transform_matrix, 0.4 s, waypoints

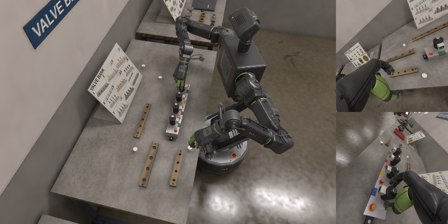R 345 -23 103, 0 2 -100, 48 87 2, 53, tips 15 13 124, 24 80 125, 6 81 126, -10 42 59, -21 40 53. L 342 473 217, 0 1 -100, -100 0 0, 55, tips 15 -12 125, 23 -81 126, 7 -82 125, -10 -40 66, -21 -40 59. Base. Camera 562 1020 1212, -7 -60 -80, -99 13 -1
right matrix: -0.875 0.484 -0.003 0.345 0.484 0.875 0.019 -0.023 0.011 0.015 -1.000 0.103; gripper: 0.053; thumb: 0.015 0.013 0.124; index: 0.024 0.080 0.125; middle: 0.006 0.081 0.126; ring: -0.010 0.042 0.059; little: -0.021 0.040 0.053
left matrix: -0.002 -1.000 0.005 0.342 -1.000 0.002 0.006 0.473 -0.006 -0.005 -1.000 0.217; gripper: 0.055; thumb: 0.015 -0.012 0.125; index: 0.023 -0.081 0.126; middle: 0.007 -0.082 0.125; ring: -0.010 -0.040 0.066; little: -0.021 -0.040 0.059
base: 0.000 0.000 0.000

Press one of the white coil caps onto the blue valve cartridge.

right matrix: -0.875 0.485 0.009 0.373 0.485 0.874 0.024 -0.062 0.004 0.026 -1.000 0.149; gripper: 0.054; thumb: 0.015 0.012 0.124; index: 0.024 0.081 0.125; middle: 0.006 0.082 0.125; ring: -0.010 0.041 0.064; little: -0.021 0.039 0.058
left matrix: -0.002 -1.000 0.006 0.341 -1.000 0.002 0.007 0.473 -0.007 -0.006 -1.000 0.217
